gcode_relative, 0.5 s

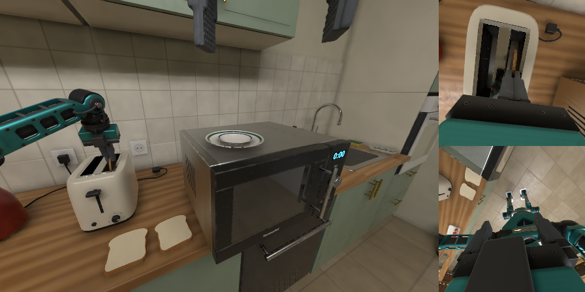R 279 50 489, 0 0 -100, 0 -100 0, 94. L 451 579 215, 22 22 -95, 71 -71 0, 5. Camera 127 32 438, 88 32 -34, 34 -94 0

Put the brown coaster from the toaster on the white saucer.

T2 G91 G1 X-0.8 Y-1.2 Z27.7 A1.1 B-1.5 C0.0 S0.0
